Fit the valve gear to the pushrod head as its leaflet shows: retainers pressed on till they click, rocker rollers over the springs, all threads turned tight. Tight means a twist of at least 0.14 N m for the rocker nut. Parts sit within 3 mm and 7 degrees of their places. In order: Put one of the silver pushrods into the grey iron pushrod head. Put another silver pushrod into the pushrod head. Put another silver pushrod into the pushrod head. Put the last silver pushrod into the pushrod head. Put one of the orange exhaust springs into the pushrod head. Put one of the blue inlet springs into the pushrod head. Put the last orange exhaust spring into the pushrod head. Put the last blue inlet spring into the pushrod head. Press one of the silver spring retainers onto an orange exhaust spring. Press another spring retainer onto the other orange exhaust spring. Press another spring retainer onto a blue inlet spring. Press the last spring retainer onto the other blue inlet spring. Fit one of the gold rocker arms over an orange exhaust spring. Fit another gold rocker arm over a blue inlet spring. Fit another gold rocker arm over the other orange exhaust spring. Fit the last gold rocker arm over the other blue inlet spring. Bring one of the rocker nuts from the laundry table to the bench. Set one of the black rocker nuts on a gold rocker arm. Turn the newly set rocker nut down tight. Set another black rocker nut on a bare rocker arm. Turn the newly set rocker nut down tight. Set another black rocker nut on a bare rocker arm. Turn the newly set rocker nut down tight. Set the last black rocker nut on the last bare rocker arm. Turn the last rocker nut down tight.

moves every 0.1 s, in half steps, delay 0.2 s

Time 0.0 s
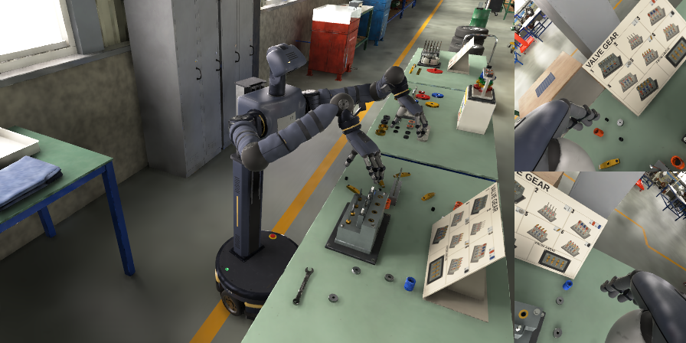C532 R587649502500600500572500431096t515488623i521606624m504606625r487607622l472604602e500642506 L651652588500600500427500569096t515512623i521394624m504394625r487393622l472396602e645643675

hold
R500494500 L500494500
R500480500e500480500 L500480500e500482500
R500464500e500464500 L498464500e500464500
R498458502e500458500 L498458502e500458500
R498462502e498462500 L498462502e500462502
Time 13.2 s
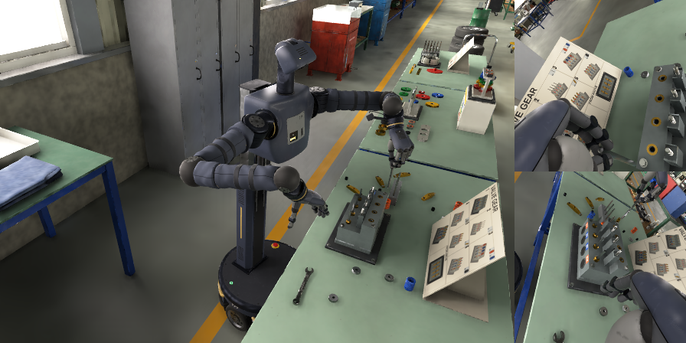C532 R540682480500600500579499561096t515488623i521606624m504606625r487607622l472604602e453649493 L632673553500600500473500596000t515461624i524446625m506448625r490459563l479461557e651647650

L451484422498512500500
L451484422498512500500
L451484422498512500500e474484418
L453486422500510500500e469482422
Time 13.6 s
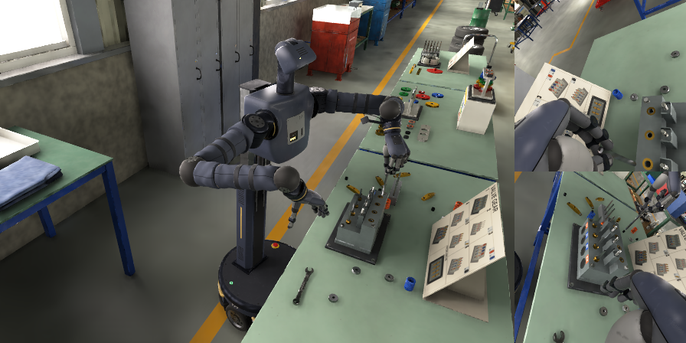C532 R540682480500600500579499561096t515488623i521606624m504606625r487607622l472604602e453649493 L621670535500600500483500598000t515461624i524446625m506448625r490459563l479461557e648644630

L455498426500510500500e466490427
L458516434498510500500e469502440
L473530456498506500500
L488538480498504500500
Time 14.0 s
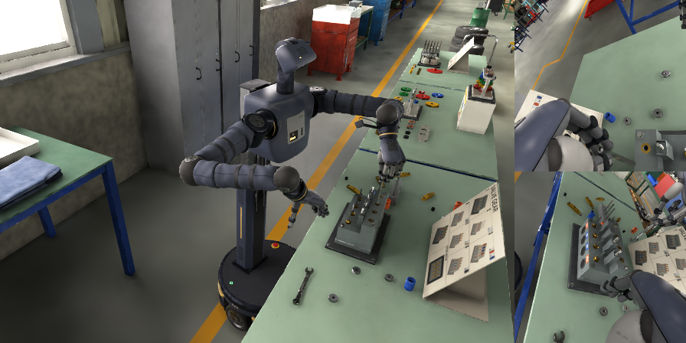C532 R540682480500600500579499561096t515488623i521606624m504606625r487607622l472604602e453649493 L610668518500600501491499600000t515461624i524446625m506448625r490459563l479461557e641641612

L498532496
L502518502
L500510502
L500508500
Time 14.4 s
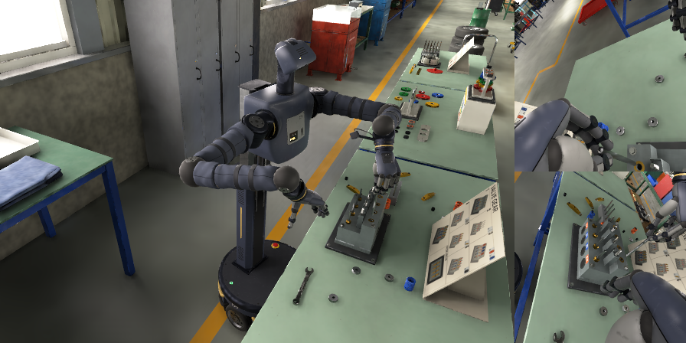C532 R540682480500600500579499561096t515488623i521606624m504606625r487607622l472604602e453649493 L606675511500600500495500600000t515461624i524446625m506448625r490459563l479461557e639645607

L500506500
L500506502
L500504502
L502504500
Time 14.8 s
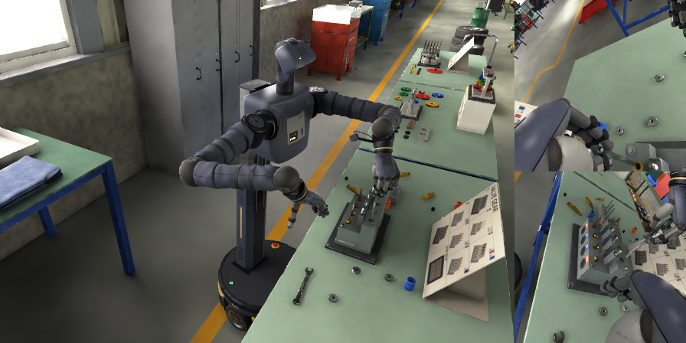C532 R540682480501600500579499561096t515488623i521606624m504606625r487607622l472604602e453649493 L606677511500600500495500600000t515461624i524446625m506448625r490459563l479461557e639646607

L500502500
hold
hold
L502500502
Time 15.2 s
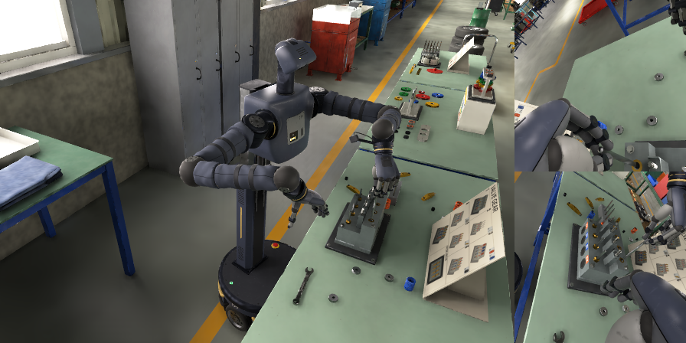C532 R540682480500600500579499561096t515488623i521606624m504606625r487607622l472604602e453649493 L606678511500600500495500600000t515461624i524446625m506448625r490459563l479461557e639647607

L502502502
L502506500
L502508500
L502506500
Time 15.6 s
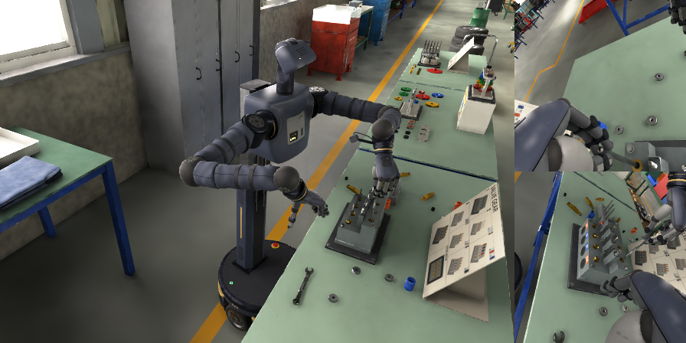C532 R540682480500600500579499561096t515488623i521606624m504606625r487607622l472604602e453649493 L606678511500600500495500600000t515461624i524446625m506448625r490459563l479461557e639647607

L500506502
L500508502
L500510500
L500510500
